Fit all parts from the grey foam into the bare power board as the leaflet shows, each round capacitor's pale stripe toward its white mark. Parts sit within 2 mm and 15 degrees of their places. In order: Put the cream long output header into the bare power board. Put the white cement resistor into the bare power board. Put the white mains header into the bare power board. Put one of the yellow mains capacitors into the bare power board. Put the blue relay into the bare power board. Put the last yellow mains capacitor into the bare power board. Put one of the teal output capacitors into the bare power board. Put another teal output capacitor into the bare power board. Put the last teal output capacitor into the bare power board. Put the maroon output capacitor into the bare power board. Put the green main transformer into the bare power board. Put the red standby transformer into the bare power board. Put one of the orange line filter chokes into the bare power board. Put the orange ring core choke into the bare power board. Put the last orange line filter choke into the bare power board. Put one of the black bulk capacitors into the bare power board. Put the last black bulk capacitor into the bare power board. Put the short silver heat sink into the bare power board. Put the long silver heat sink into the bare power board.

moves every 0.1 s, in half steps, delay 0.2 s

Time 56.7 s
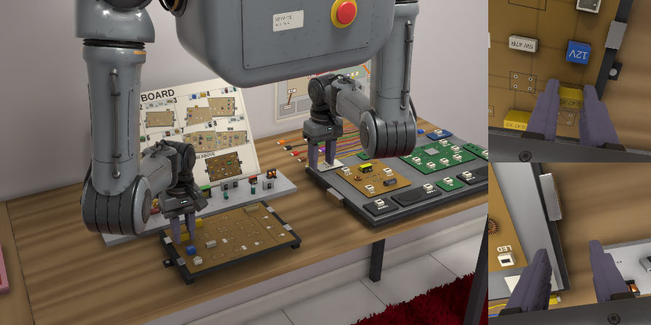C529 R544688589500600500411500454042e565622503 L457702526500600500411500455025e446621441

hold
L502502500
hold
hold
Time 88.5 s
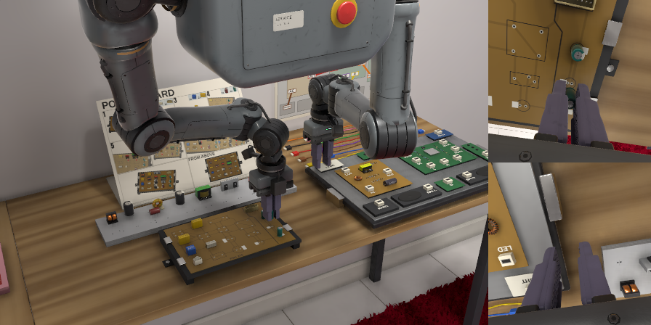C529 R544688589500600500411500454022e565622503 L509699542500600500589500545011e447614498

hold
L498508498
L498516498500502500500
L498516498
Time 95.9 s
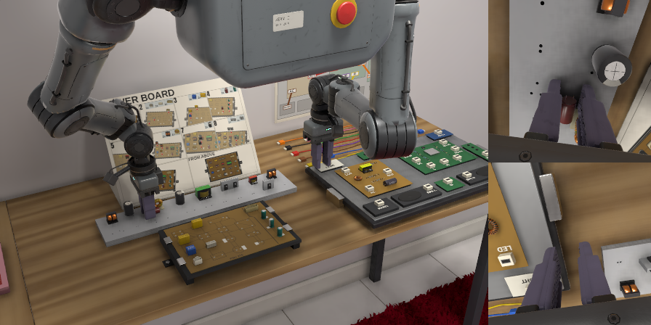C529 R544688589500600500411500454022e565622503 L429708561500600501455499589015e410603496

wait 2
R494474497500500500506 L500486500
R485446492 L502470500
R464436482 L514454500509494495500
R442436470 L534442498523484487500
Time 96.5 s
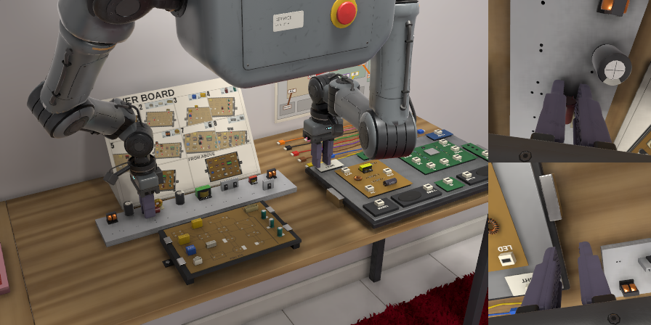C529 R544684589500600500411500454022e563622501 L430706561500600501455499589014e409602495

R429448462 L555448492542472477500
R425462458498502500500 L572458494557464468500
R425472456498504500500 L574464496563460465500
R423478458 L564462499565460465500
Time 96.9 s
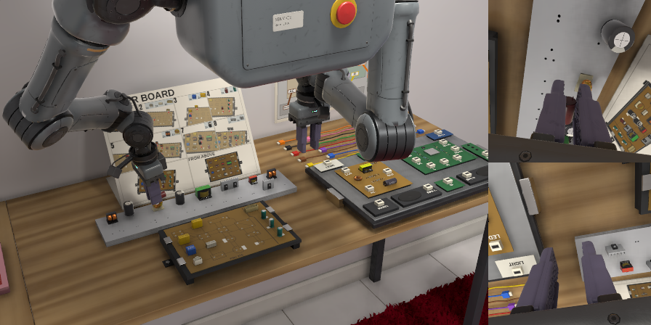C529 R530671582500600500411500454028e563621498 L439695560511596524441486580014e400604473

R421484460500502500500 L560462499566460464500
R417486459 L556460498567458466500
R415488455500502500500 L556458496569454466500
R414488453 L555454492570452464500
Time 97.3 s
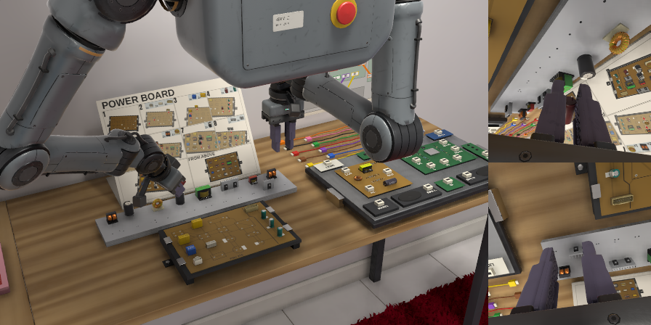C529 R515667574500600500410500456028e566621501 L452688560520574564418477553014e402607453

R412486453500502502500 L557454486569454466500
R411486456498504502500 L558454481565458469500
R413486455 L554460482551466474500
R415486455 L543472485532478484500e593516506
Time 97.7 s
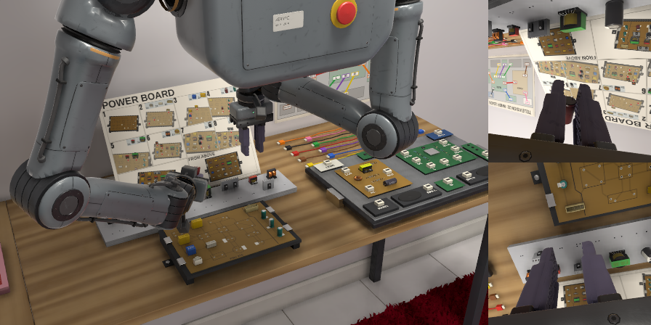C529 R493664563500600500409500458028e563623509 L466677557504523597401488507014e432618439

R427490462500502500500 L525484491517488492500e551508508
R447492474
R470494485 L502498500502498500500
R489498493
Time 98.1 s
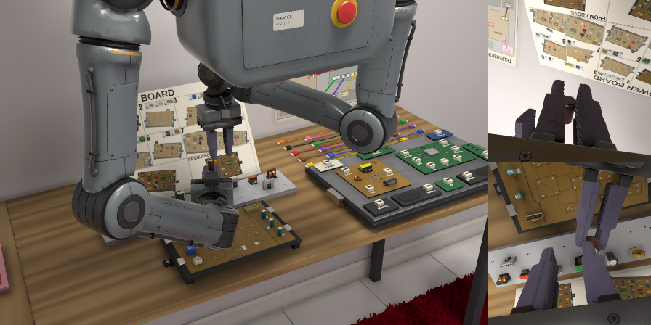C529 R476662554501600500408501460028e555623515 L473671555491502600400500491014e445620439

hold
hold
hold
hold
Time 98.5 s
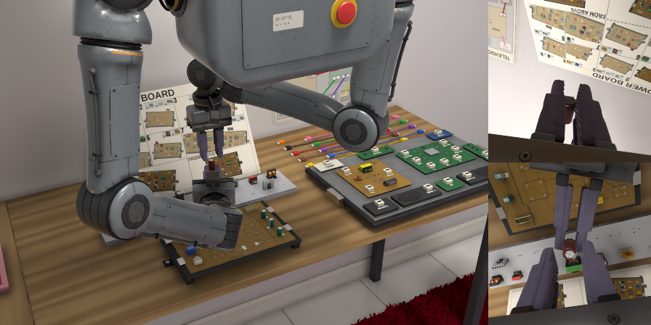C529 R474661553501600500408500460028e554623515 L474671555490502600400500490014e445620440

R498508504502502502500
R499516506504502504500
R500522504
R500524502
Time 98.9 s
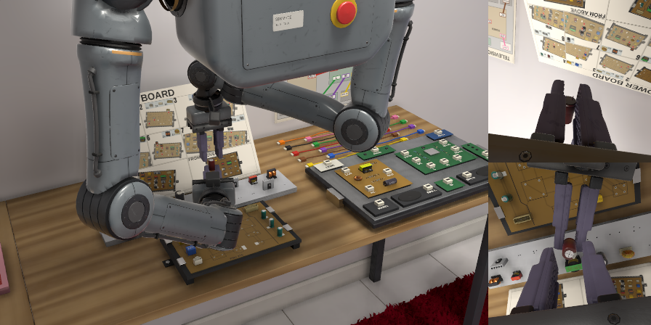C529 R474662553500600501408500460028e554623515 L473671555490502600400500490014e445620440

R498520500
R500512500
hold
R500502500
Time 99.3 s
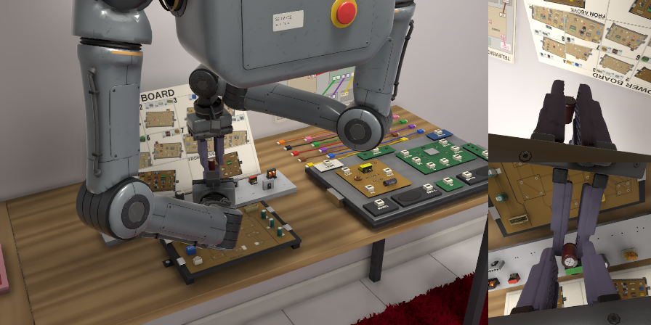C529 R474667554499600502408500460028e556623516 L473671555490502600400500490014e445620440

R498500500500500500472
hold
R500500500
hold
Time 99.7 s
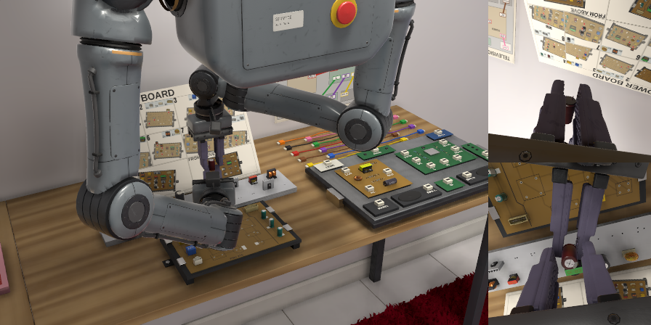C529 R473667554499600502408500460024e556623517 L474671555490502600400500490014e445620440

hold
hold
L500500500500502500511
hold
hold
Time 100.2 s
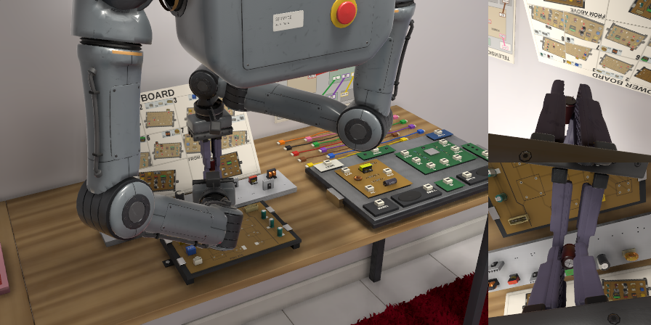C529 R473667554499600502408500461015e556623517 L474671555490502599401500490014e446620440

hold
hold
hold
hold
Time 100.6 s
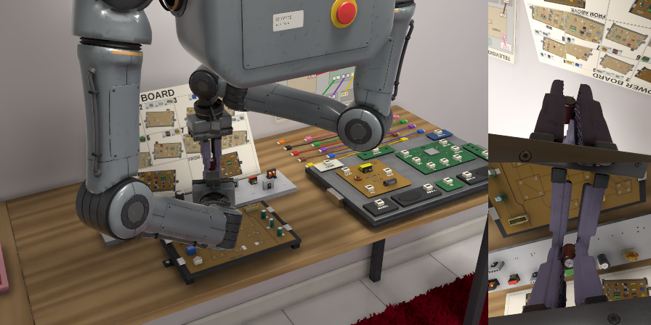C529 R474667554499600502408500460015e556623517 L474671555491502600400500491025e445620439

hold
L502500486
L503500470
L505500453
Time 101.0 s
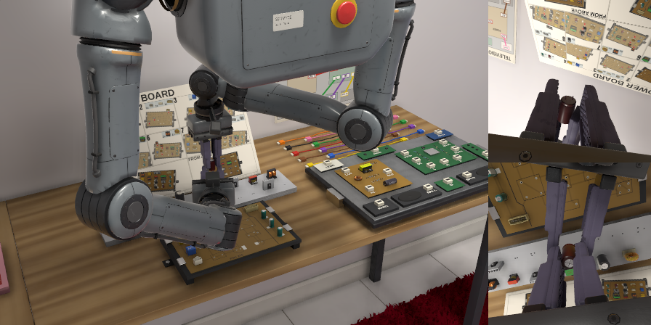C529 R474667554499600502408500460015e556623517 L474671554491502600400500491025e445620439

R502502498 L500500446498496496500
R517516486500494500500 L465508454486480479500
R533532470500486500500 L426518466472464461500
R546544457500476500500 L412524471460452448500
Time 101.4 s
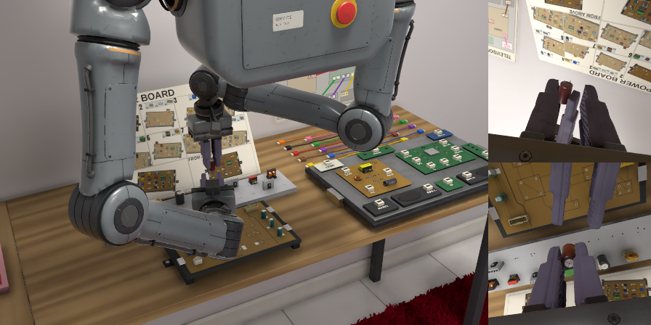C529 R474668553499600502408500460015e556623516 L473672544488505599401503488025e445618433

R551548452500470500500 L414526471453446443500e518484464
R553550452498468498500 L422526468453444439500e524490477
R549546456498466498500 L430524468453442439500e531498493
R548546457498466500500 L436524467451442439500e538506512
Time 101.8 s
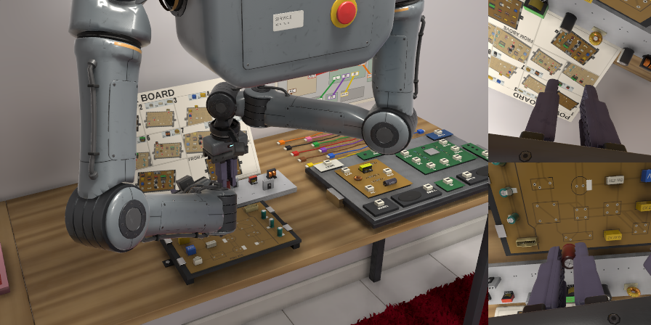C529 R486679542499600501420500441015e571622512 L452678537462550578424531443025e448614422

R549546456500466500500 L442522468451442439500e538514532
R551548454500468498500 L446520468451442439500e534524557
R549548454498472498500 L450516469451444439500
R540538461498480500500 L454514469451448441500
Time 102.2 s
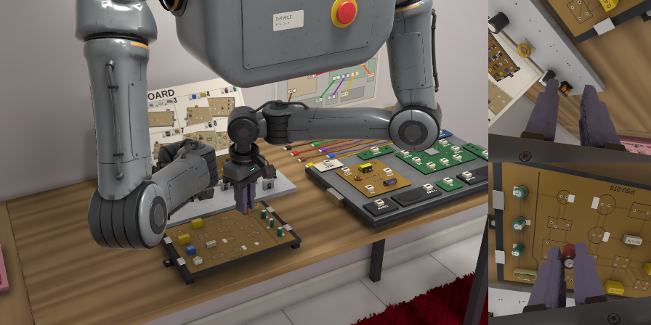C529 R496689532500600501438501422015e583620513 L439682529469589535473527407025e456616427

R527526475500488500500 L455512473456464447500
R513514489 L447508480470516469500
L439508481487570489500
L435510477496594498500
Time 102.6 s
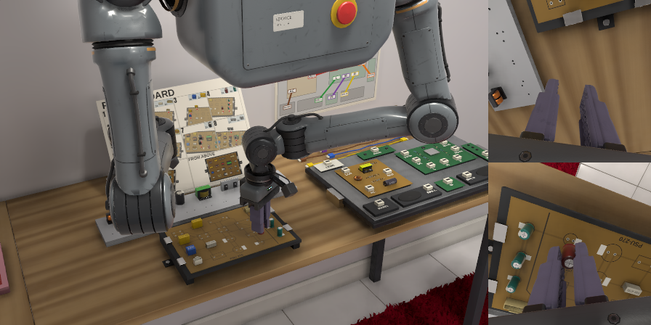C529 R503696527500600500446500416015e589619516 L429684524498600502502502400025e456621441

L431510479500596500500
L423510478502592502500
L423512476500584502500
L438510481500562502500
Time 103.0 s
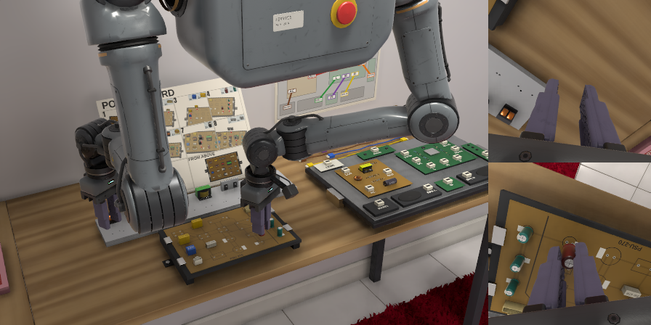C529 R503696526500600500446500416015e589618517 L412687519500600500431500427025e461621445

L456504489500538500500
L479502494500518500500
hold
hold
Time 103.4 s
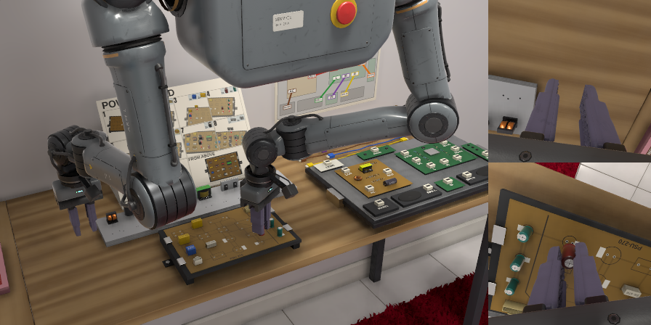C529 R503696526500600500446500416015e589618517 L402688516500600500411500454025e462622449

R496510500503500506500
R494520503507498509500 L500500500
R498520504505498508500
R502514502
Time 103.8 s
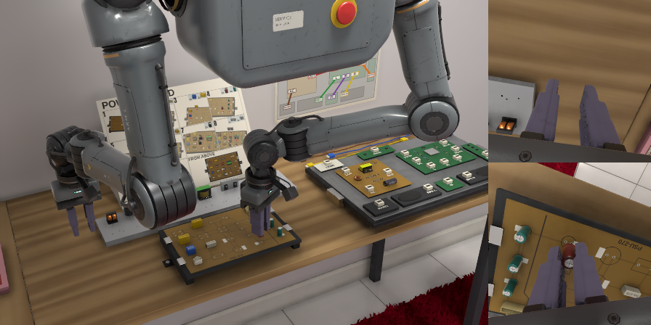C529 R502697526498600502446500416015e590618518 L402688516500600500411500454025e462622449

R502510496
R500506498
R498504502
hold
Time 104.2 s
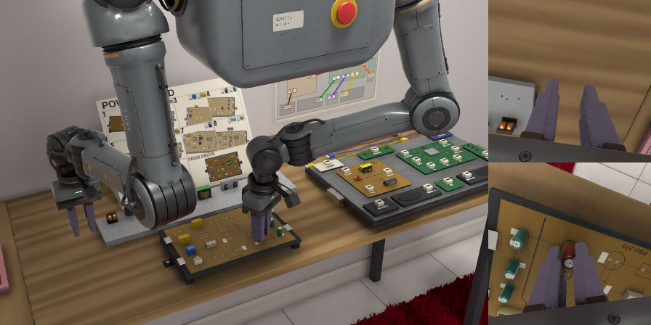C529 R502700526495600503447500415015e591618524 L402688516500600500411500454025e462622449

R502502498
hold
R500500500
R498500500
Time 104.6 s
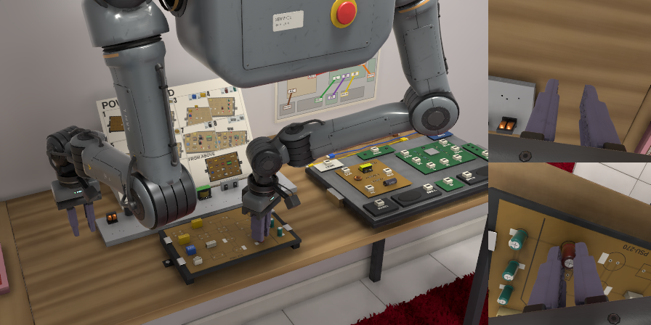C529 R502701526495600503447500415015e591618524 L402688516500600500411500454025e462622449

hold
R500502502
hold
R500502500
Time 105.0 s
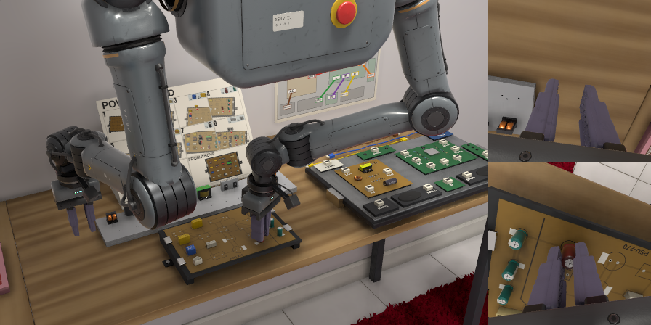C529 R502701526495600503447500415015e590618524 L402688516500600500411500454025e462622449

R500504498
R500506500
hold
hold
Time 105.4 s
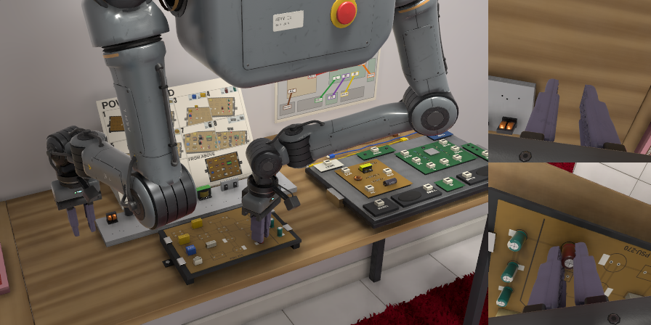C529 R502702526495600503447500415015e590618524 L402688516500600500411500454025e462622449

hold
R500500500500500500518
hold
hold
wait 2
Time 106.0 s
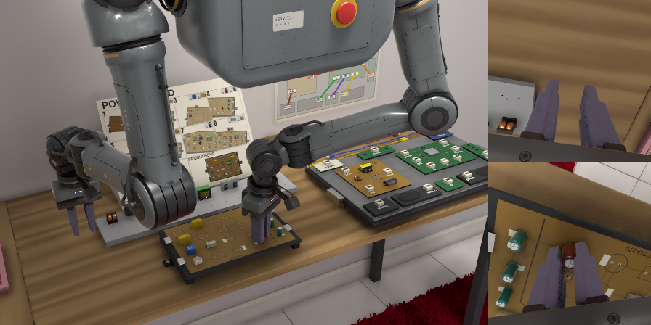C529 R502702526495600503447500415030e590618524 L402688516500600500411500454025e462622449

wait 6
R500496500
R502490500
R502486498
R502480500
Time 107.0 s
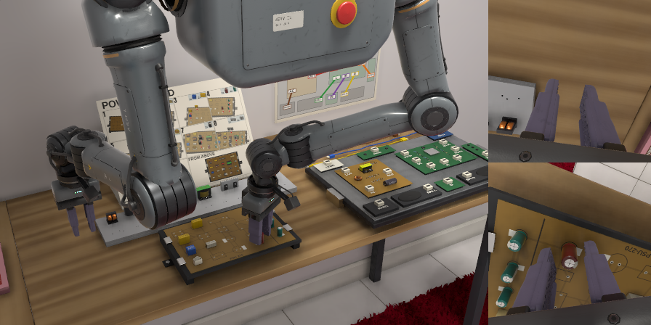C529 R502702526495600503447500415033e590618524 L402688516500600500411500454025e462622449

R500474500
R488478515500504500520
R467492546500508500500
R451502570500514498500
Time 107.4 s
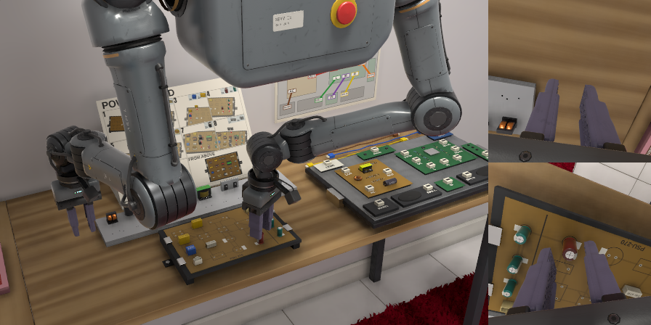C529 R502697527495600503446500416033e591618521 L402688516500600500411500454025e462622449

R444504579498520498500
R443504583498524498500
R443504583498526498500
R443504585500526498500
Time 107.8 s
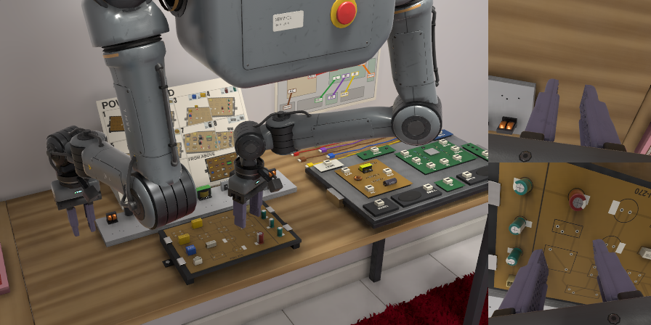C529 R493697540496600502438500421053e580621518 L402688516500600500411500454025e462622449

R443504583500526498500
R443504583498528498500
R443504583498526498500
R445502583500522498500
